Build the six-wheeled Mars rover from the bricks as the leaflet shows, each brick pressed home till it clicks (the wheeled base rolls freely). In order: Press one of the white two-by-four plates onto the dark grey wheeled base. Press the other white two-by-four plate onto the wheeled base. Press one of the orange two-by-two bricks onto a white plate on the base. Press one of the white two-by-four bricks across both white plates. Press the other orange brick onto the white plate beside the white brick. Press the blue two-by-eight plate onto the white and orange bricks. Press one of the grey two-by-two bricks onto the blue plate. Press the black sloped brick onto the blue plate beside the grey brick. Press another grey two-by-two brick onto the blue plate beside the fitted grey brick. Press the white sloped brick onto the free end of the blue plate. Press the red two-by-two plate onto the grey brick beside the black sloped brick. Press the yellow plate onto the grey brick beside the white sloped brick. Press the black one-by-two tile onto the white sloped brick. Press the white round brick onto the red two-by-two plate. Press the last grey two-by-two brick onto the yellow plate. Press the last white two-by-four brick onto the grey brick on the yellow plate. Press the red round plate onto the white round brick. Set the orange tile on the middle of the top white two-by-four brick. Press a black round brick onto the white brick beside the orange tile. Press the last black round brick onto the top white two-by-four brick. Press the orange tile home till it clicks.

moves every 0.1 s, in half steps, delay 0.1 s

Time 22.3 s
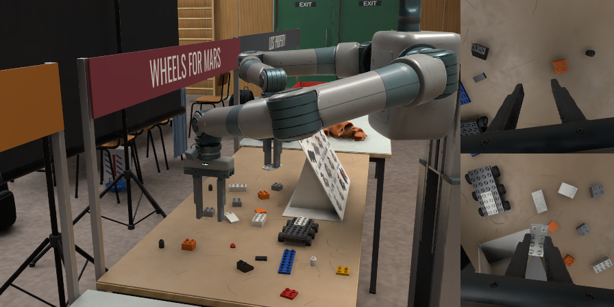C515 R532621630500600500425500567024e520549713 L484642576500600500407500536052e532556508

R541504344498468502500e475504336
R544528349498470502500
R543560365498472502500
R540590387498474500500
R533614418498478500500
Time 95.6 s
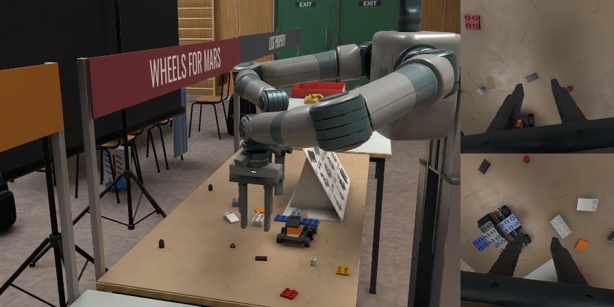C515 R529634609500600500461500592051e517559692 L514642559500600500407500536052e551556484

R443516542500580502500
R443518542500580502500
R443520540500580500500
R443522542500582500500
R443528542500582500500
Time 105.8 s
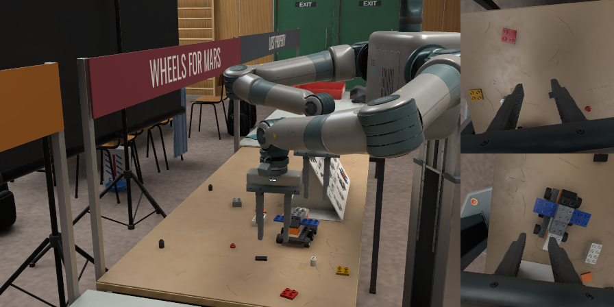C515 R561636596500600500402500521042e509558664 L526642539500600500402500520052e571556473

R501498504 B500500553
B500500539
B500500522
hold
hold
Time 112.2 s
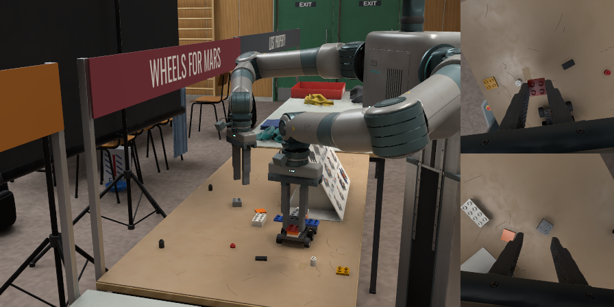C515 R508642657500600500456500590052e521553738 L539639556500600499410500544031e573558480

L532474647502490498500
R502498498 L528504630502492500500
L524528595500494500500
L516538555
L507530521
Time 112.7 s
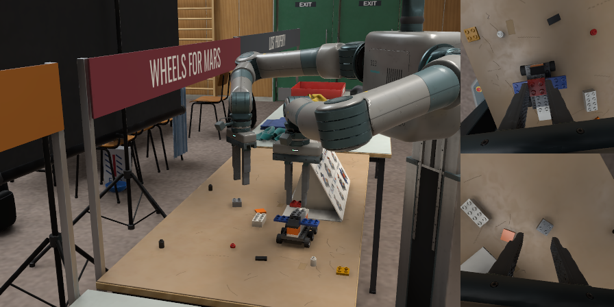C515 R508642657500600500456500590052e521553738 L545636585500600499407501537031e555561502

L503518505
hold
hold
hold
L504508499
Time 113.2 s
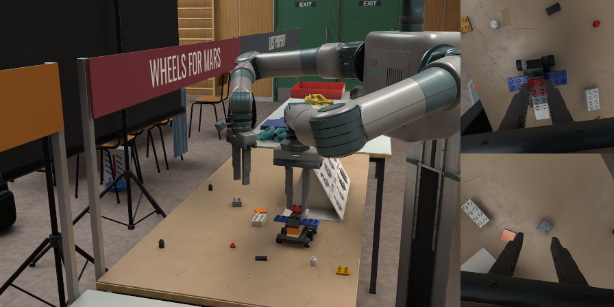C515 R508642657500600500456500590052e521553738 L545640588500600500407500536031e554564504

L506514499
L506518499
L502512498
L498506500
L496502501
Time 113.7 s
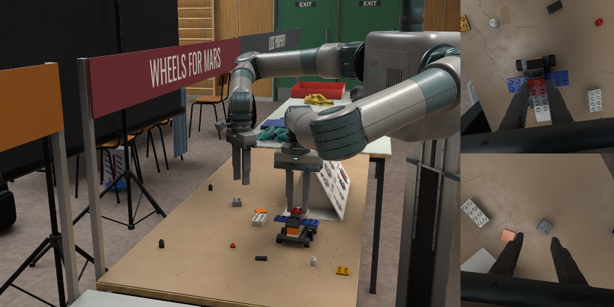C515 R508642657500600500456500590052e521553738 L546642588500600500407500537031e554566504

hold
L498504500
L500508498
L502516498
L502518498
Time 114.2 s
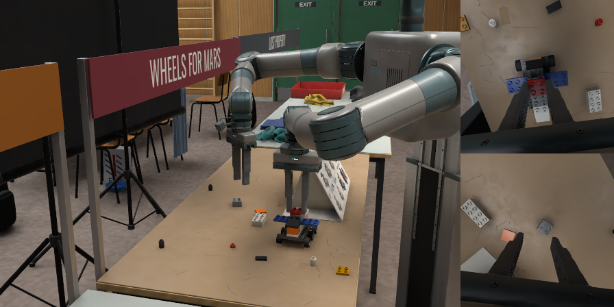C515 R508642657500600500456500590052e521553738 L545643588501600499407501537031e554566505

L502518498
hold
L502518498
hold
hold
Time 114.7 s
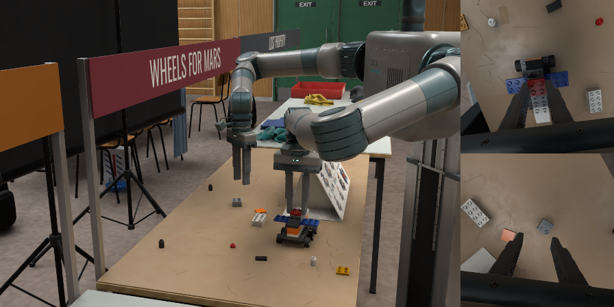C515 R508642657500600500456500590052e521553738 L546644588500600500407500537031e555567505

hold
L503508496
L503502496500500500511
L502500498
hold
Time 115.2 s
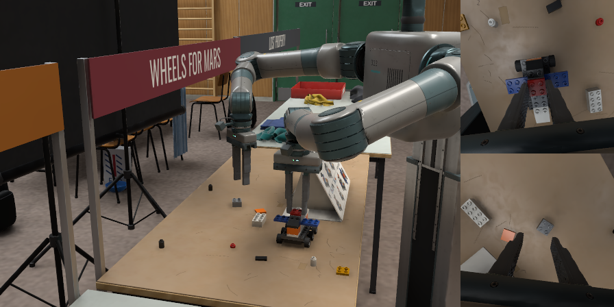C515 R508642657500600500456500590052e521553738 L545644588500600500407501537042e555567504

hold
L504490499
L502470498
L504448490
L521444457500498500500e517454454
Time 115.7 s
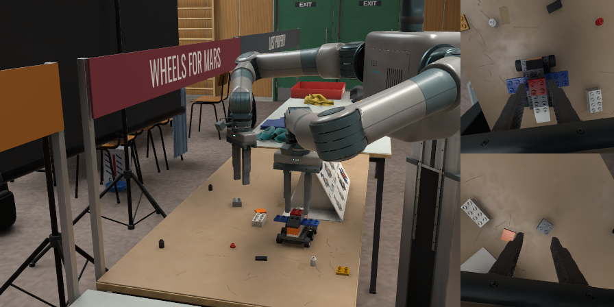C515 R508642657500600500456500590052e521553738 L546642588500600500407501537042e554566504

L542456415500496500500
L559482380500494500500
L568506363500494500510
L571528359500492500500
L569542359500492500500
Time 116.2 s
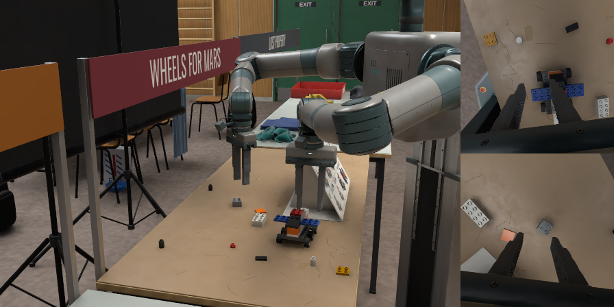C515 R508642657500600500456500590052e521553738 L553635571500600500406500534052e566560488

L566556365500492500500
L562568374500492498500
L550574403
L535572433498496500500
L518552464
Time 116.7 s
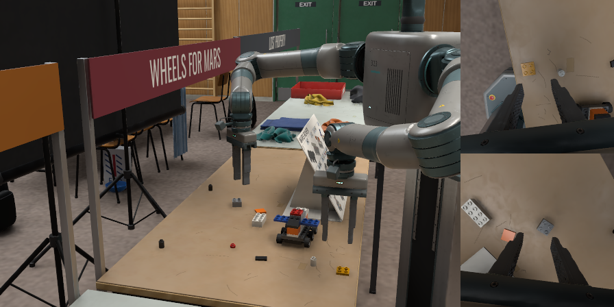C515 R508642657500600500456500590052e521553738 L567648544500600501404500529052e595564466

hold
hold
hold
hold
L502518500
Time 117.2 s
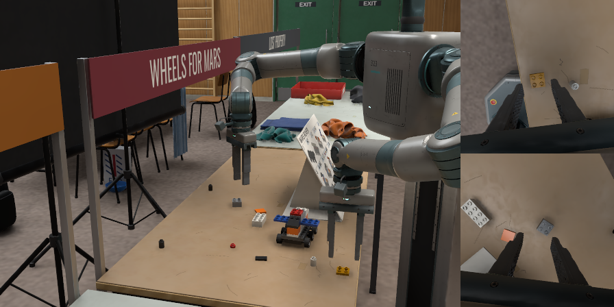C515 R508642657500600500456500590052e521553738 L569654540500600500404500528052e601567464

L502538500
L502554500
L502554500e499526508
L502538500e497516506
hold
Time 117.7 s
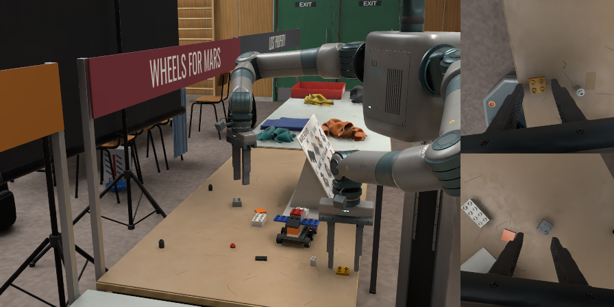C515 R508642657500600500456500590052e521553738 L569663539500600500404500528052e601571465

hold
hold
hold
L502498500500500500460
L502498500500500500460
L500498500500500500463
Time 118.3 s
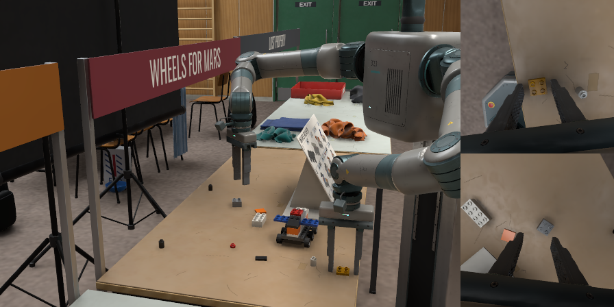C515 R508642657500600500456500590052e521553738 L569664540500600500404500528037e601572465

hold
L500486502
L501464504
L495436519
L487412545500502500500
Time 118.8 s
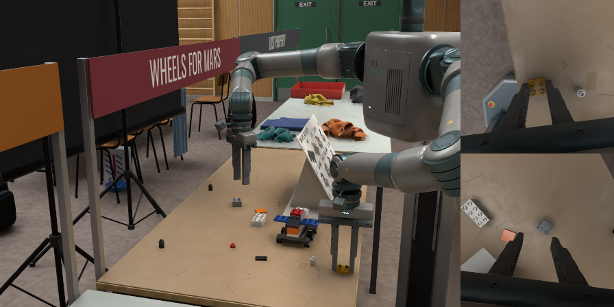C515 R508642657500600500456500590052e521553738 L569662540500600500404500528031e600571465

L476402573500504500500
L471406597500506500500
L465416610500506500500
L463426620500506498500e370472593
L462436624500506498500e372470603
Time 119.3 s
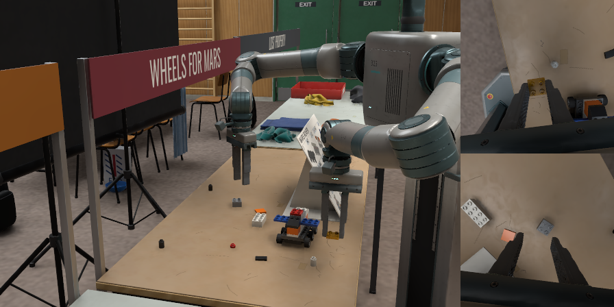C515 R508642657500600500456500590052e521553738 L563644555499600500405500530031e583565473

L460442627500506500500e379472613
L459452629502506500500
L459460631502506500500
L460482623
L467512608500504502500
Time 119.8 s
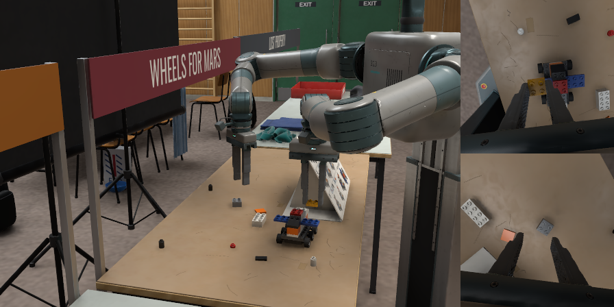C515 R508642657500600500456500590052e521553738 L554632581501600500406501534031e558559497

L478534577
L489542543502502502500
L496534515
L500520502
hold
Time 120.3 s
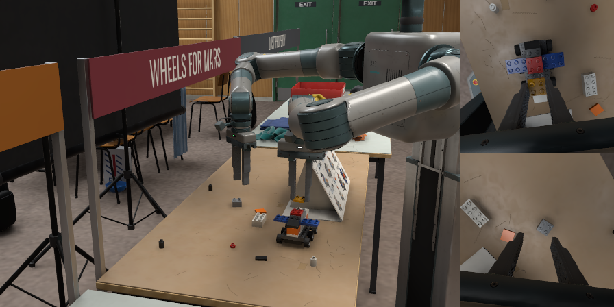C515 R508642657500600500456500590052e521553738 L549637597500600500407500536031e549564512

hold
hold
L502510498
L501522496
L499530492
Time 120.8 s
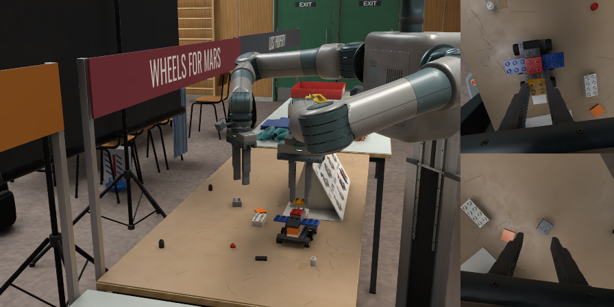C515 R508642657500600500456500590052e521553738 L549639597500600500407500536031e550565512

L498530488
L498522488
L499514492
L505506495
L509502497
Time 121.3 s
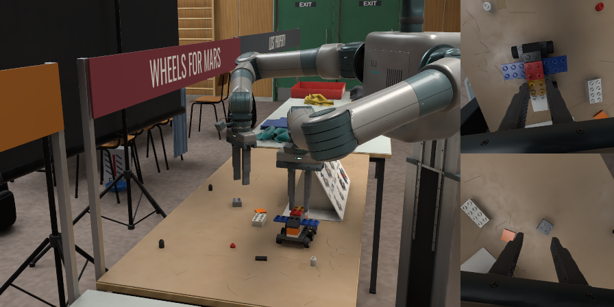C515 R508642657500600500456500590052e521553738 L548644595500600500407500536031e551568511

L509502497
L504502499
L502508498
L502514500
L502518500
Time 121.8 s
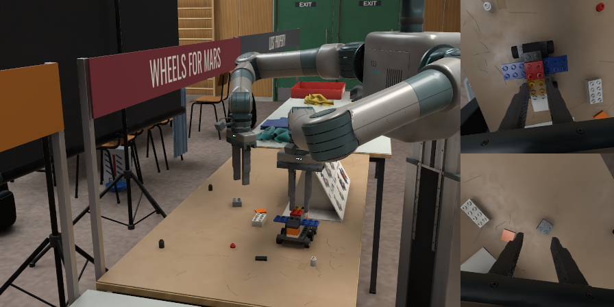C515 R508642657500600500456500590052e521553738 L548644595500600500407499536031e552569510

L500520498
L500516498
hold
hold
L502508498
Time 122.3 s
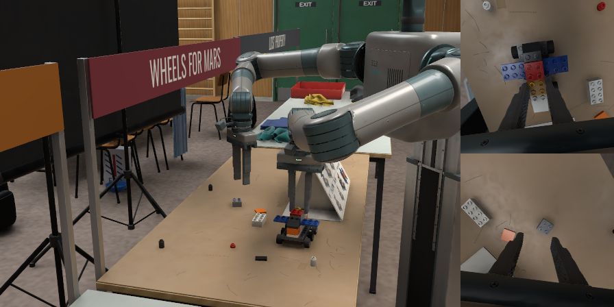C515 R508642657500600500456500590052e521553738 L548645595500600500407500536031e552569511

L502502498500500500511
L502500498
hold
hold
L502490500
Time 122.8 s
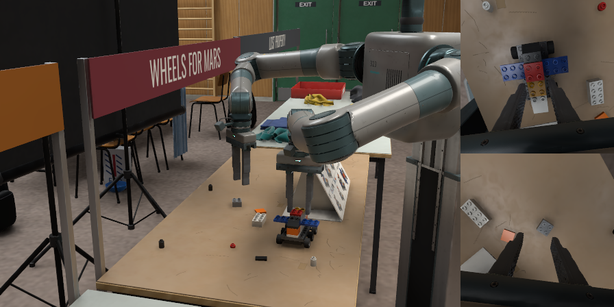C515 R508642657501600500456500590052e521553738 L548646595500600500407500536042e552569511

L502470500
L499446496
L482424475500496500500
L459418449500490500500
L433448421500484500500
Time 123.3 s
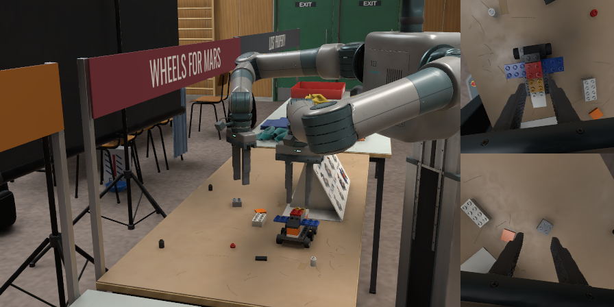C515 R508642657500600500456500590052e521553738 L546637593500600500406500535042e551564510

L417488400500478500510
L408528390500476498500
L408552388500474500500
L413572395500476500500
L422586405500478502500
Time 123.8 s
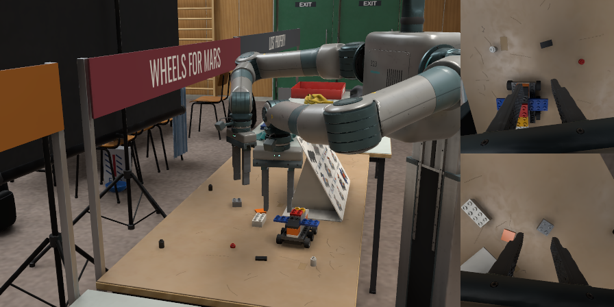C515 R508642657500600500456500590052e521553738 L529638572501600501402501520052e559560495

L440590428500482502500e523540485
L463582452498486502500
L482556475
hold
L498508498
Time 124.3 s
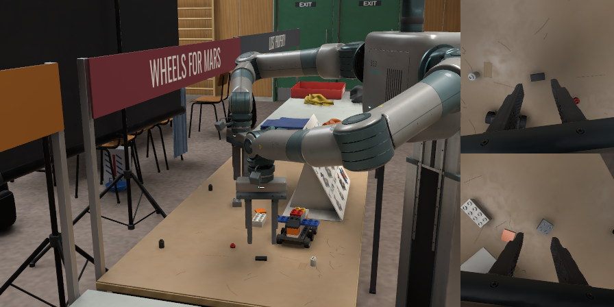C515 R508642657500600500456500590052e521553738 L518654560501600500400501509052e564568491

hold
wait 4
L504498499
hold
hold
hold
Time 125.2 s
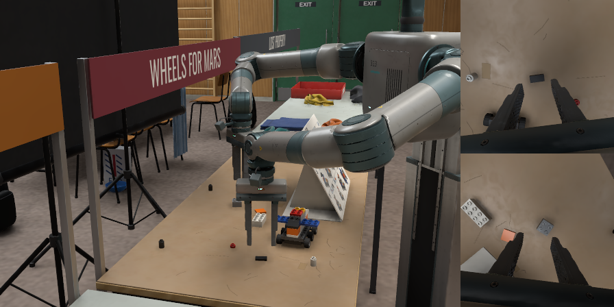C515 R508642657500600500456500590052e521553738 L518654560501600500400501509052e564568491

L502518498
L502538498
L502554498
L502554498502502502500
L502538498
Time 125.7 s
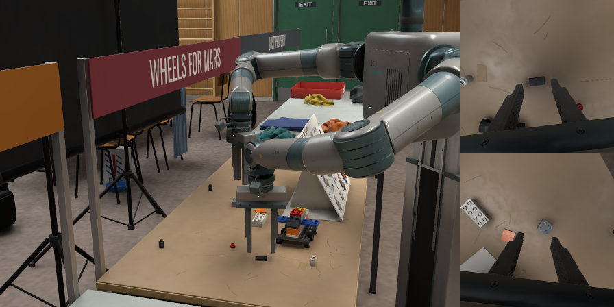C515 R508642657500600500456500590052e521553738 L518660560501600500400501509052e565571492

hold
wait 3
L502498500500500500460
L502498498500500500460
L502498498500500500460
hold
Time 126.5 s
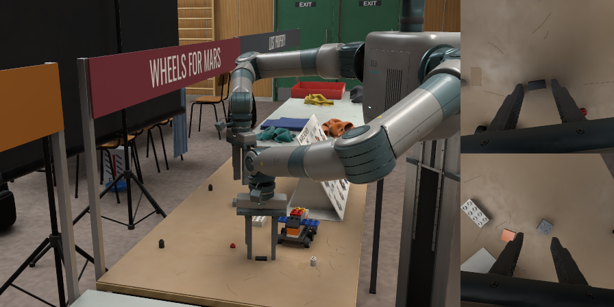C515 R508642657500600500456500590052e521553738 L518664560500600500400500510052e566574493

hold
L502498500500500500469
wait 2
L502486498
L504464501
L507432505500502500500
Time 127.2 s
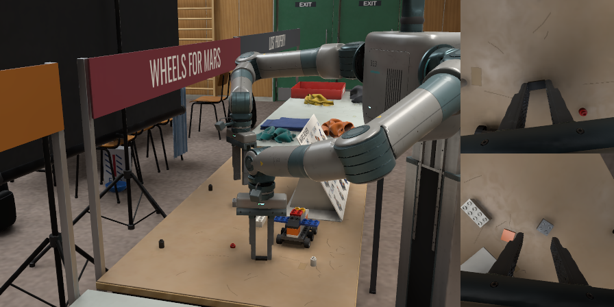C515 R508642657500600500456500590052e521553738 L518664560500600500400500510031e566574493

L516400517500506500500
L531384535500512500500e480434501
L546384554500516500500
L562398572500518498500
L572416586500518498500
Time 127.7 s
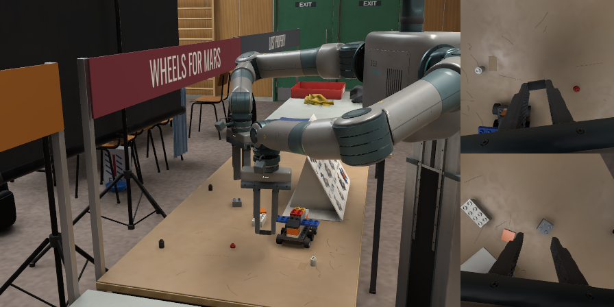C515 R508642657500600500456500590052e521553738 L522645565499600500401499515031e563563491

L580434596500518498500
L585448602500518498500
L589466605500518498500
L590482609500518498500
L583506600500516500500
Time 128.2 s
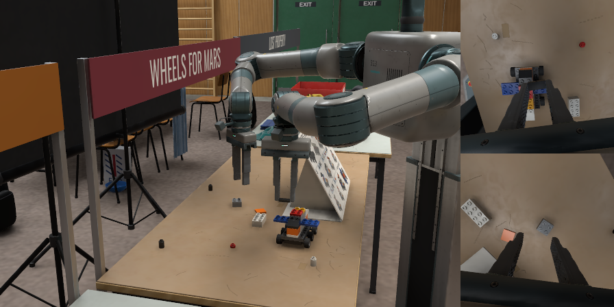C515 R508642657500600500456500590052e521553738 L538631585500600500404500528031e554558502

L570536584500512500500
L550552556500508500500
L530552531
L515538510
hold
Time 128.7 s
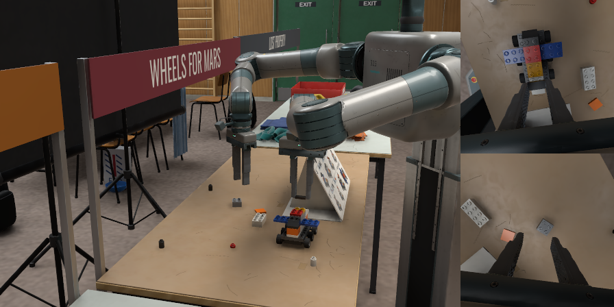C515 R508642657500600500456500590052e521553738 L551637602500600499407500536031e547565517

hold
hold
L502500500
hold
hold
hold
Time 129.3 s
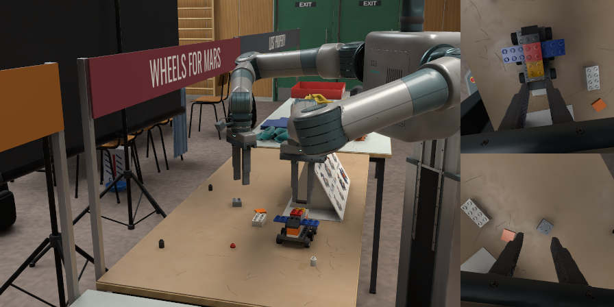C515 R508642657500600500456500590052e521553738 L551640602500600500407500536031e548567518

L501512496
L501526492
L501530494
L501522496
L498508500
L496502501
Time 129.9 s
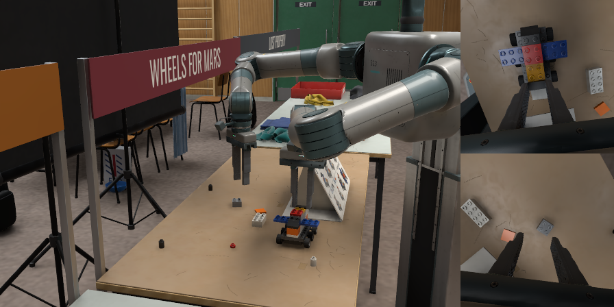C515 R508642657500600500456500590052e521553738 L551644601500600500407500536031e549570517

hold
hold
L502504500
L504510499
L504512499
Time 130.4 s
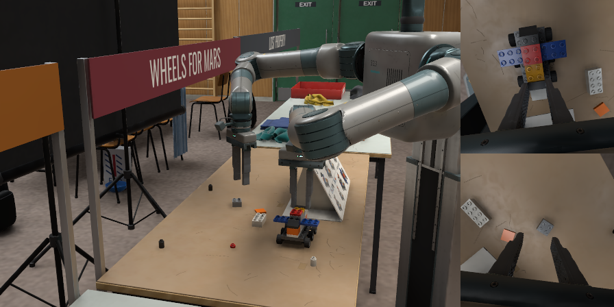C515 R508642657500600500456500590052e521553738 L550644601500600500407500536031e549570517

L502510498
hold
hold
hold
L502504498
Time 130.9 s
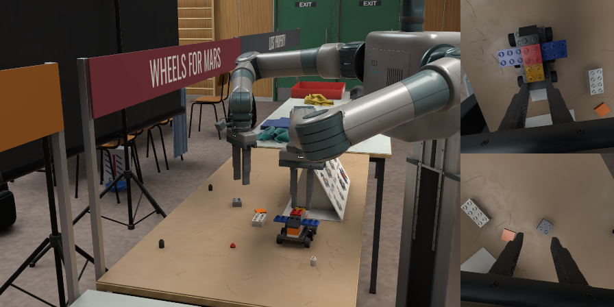C515 R508642657500600500456500590052e521553738 L551645602500600500407500536031e549570517

L502500498500500500511
hold
hold
L504496499
L504492499
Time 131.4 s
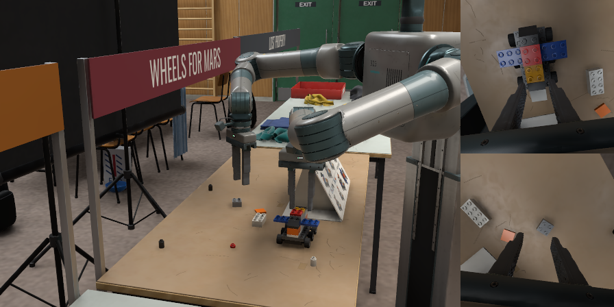C515 R508642657501600500456500590052e521553738 L551646601500600500407500536042e549570517

L502474498
L503450494
L502426474
L502416448
L504438412
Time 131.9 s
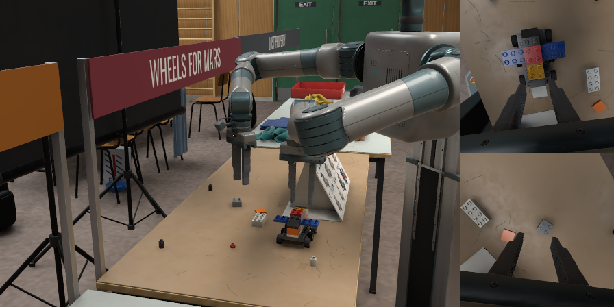C515 R508642657500600500456500590052e521553738 L551639600500600500407500536042e548566516

L504472383500500500493
L505508367
L503530363e591500373
L505544367e595504383
L504554369
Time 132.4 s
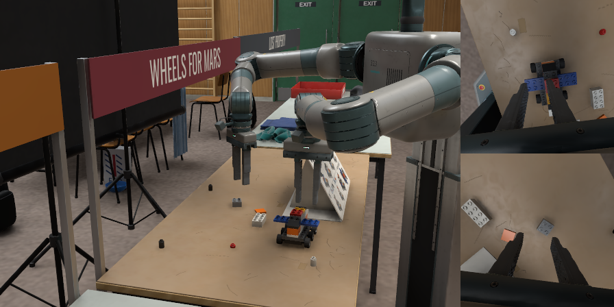C515 R508642657500600500456500590052e521553738 L551634578500600500407500536035e561560494

L503568377
L504578387
L503580413
L503572444
L502548472
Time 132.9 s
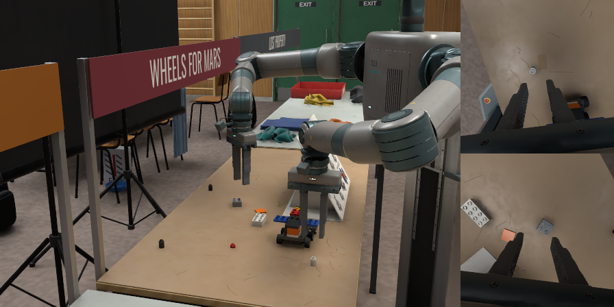C515 R508642657500600500456500590052e521553738 L552648553500600500407500536035e580564475

L502524488
hold
hold
hold
L502516500
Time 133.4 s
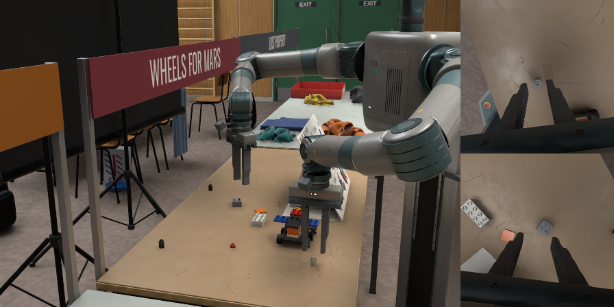C515 R508642657500600500456500590052e521553738 L552654549500600500407500536035e584567473

L502532500
L502546500
L502546500
L502534498
hold
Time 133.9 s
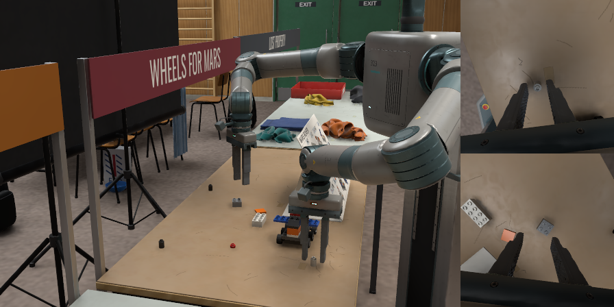C515 R508642657500600500456500590052e521553738 L551662549500600500407500536035e584571474

hold
hold
hold
L502498500500500500465
hold
hold
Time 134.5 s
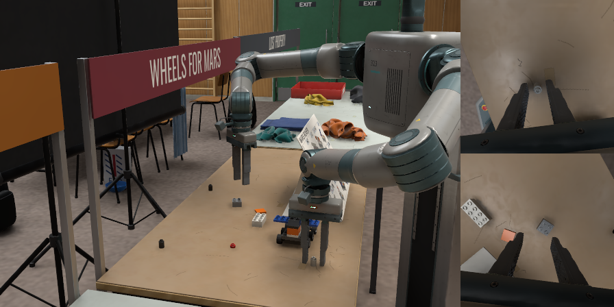C515 R508642657500600500456500590052e521553738 L552663549500600500407500536018e584572475

hold
L502486500
L502462500
L500432510
L498402528e471448504
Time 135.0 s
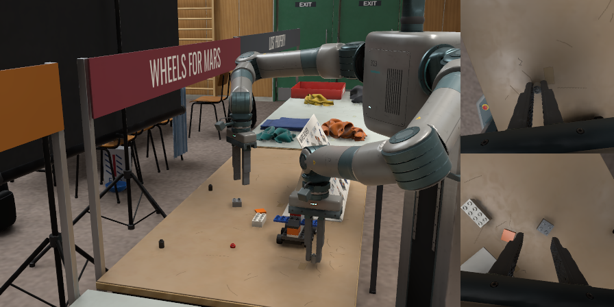C515 R508642657500600500456500590052e521553738 L552660549500600500407500536014e584571474

L494390554e446442524
L491394584e422448548
L489412608500498498500e405462574
L487428623
L486448627
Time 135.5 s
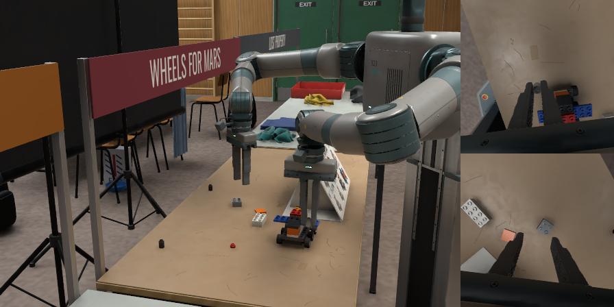C515 R508642657500600500456500590052e521553738 L549639564500600500406500535014e573561481

L487470621
L491492596
L495514556
L501522522
hold
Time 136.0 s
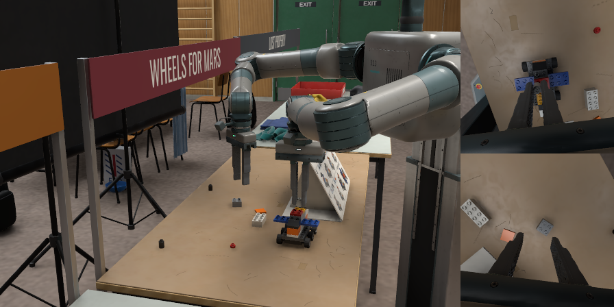C515 R508642657500600500456500590052e521553738 L547636585501600500406501535014e556561500

hold
hold
hold
L502508498
L503516496
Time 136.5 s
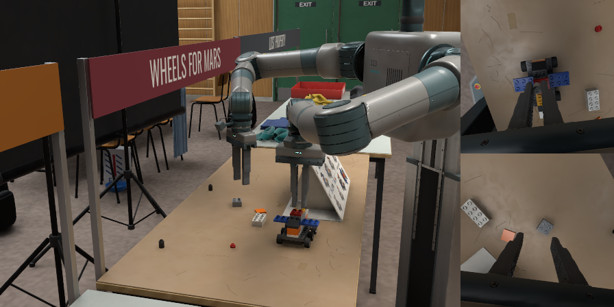C515 R508642657500600500456500590052e521553738 L547637585500600500406500535014e556562501

L503518496
L502514498
L498506502
L496502501
hold
